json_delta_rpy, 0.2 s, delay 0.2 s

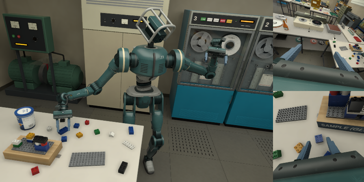R 361 -615 64, 64 5 -77, 9 -100 0, 52. L 330 356 513, 80 -42 -43, -45 -89 3, 110. Base. Camera 1333 -388 818, -87 20 -44, 19 98 7

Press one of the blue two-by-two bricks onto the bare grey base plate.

{"right": {"position": {"x": 17.5, "y": 0.6, "z": -27.3}, "rotation": {"roll": 0.0, "pitch": 0.0, "yaw": 0.5}}}
